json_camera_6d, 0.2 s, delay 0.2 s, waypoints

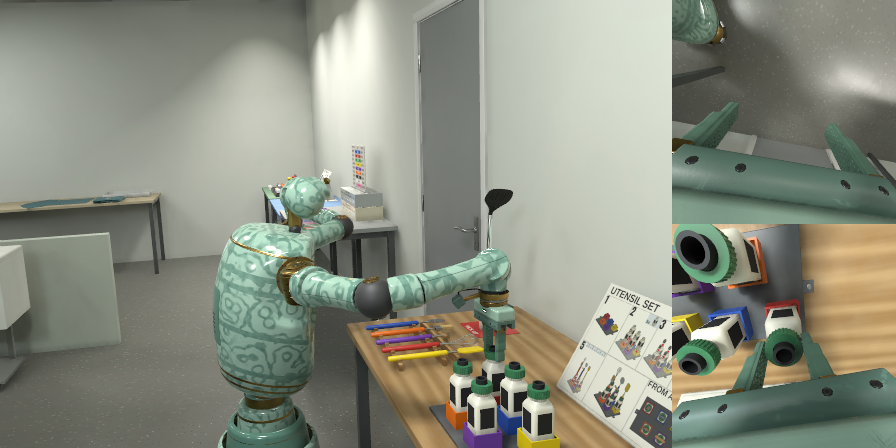R 376 305 1447, 5 99 16, -26 -14 95, 42. L -166 132 2549, 4 99 16, -18 -15 97, 110. Base. Camera 1502, -5 -99 -16
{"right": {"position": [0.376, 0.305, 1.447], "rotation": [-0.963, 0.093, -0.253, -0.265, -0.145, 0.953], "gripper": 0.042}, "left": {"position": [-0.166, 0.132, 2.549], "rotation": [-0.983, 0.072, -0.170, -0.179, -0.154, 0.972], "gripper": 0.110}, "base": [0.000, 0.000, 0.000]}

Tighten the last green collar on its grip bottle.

{"right": {"position": [0.377, 0.306, 1.448], "rotation": [-0.995, 0.036, 0.096, 0.088, -0.167, 0.982], "gripper": 0.058}, "left": {"position": [-0.167, 0.132, 2.549], "rotation": [-0.983, 0.075, -0.170, -0.179, -0.153, 0.972], "gripper": 0.110}, "base": [0.000, 0.000, -0.001]}
